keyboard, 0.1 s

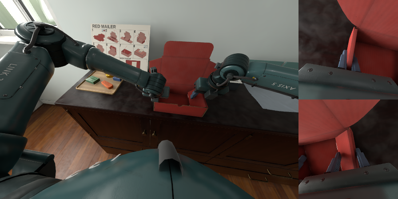R 239 341 346, -5 94 35, 98 11 -14, 45. L 39 367 386, 9 80 59, 99 0 -16, 9. Base. Head 9 46. Camera 392, 0 72 70, 100 0 0

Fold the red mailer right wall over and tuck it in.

R> d4 f5 w1 i2 e2 l5 x10 L> x9
